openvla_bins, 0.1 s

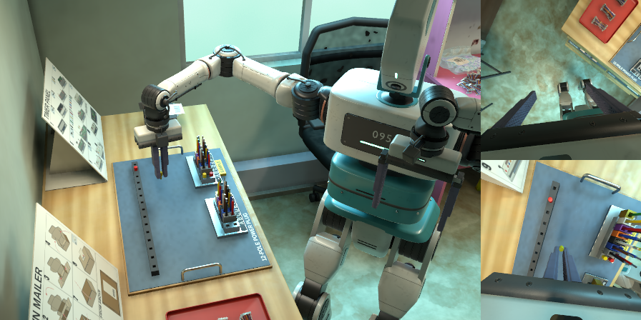R -239 39 1563, -3 81 59, 90 -23 36, 10. L 357 111 1099, -2 81 58, -86 -31 40, 128. Base. Camera 1035, 2 -81 -58

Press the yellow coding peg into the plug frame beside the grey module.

143 138 115 128 128 128 1 128 128 128 128 128 128 255 128 128 128
